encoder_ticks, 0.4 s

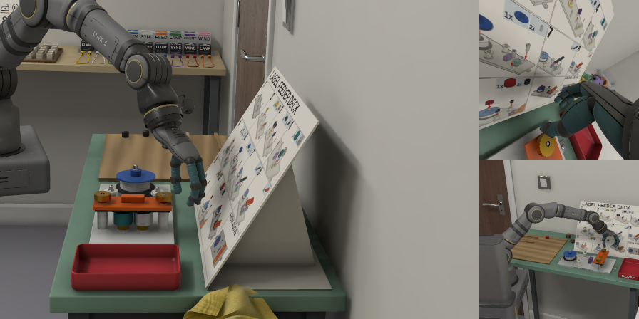R joints 55 42 -10 70 -4 33 17, 338 -538 86, 0 0 -100, 26 -96 0, 45, tips 17 11 104, 20 68 106, 5 69 106. Torso joints 511. Base. Camera -42 -1750 541, 35 89 -29, 93 -35 5
2679,2524,1939,2841,2005,2424,2237,45,17,11,104,20,68,106,5,69,106,511,0,0,2048

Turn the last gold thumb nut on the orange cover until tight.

2943,2436,2217,2988,2127,2384,1768,46,13,10,104,20,68,106,5,69,106,511,0,0,2048
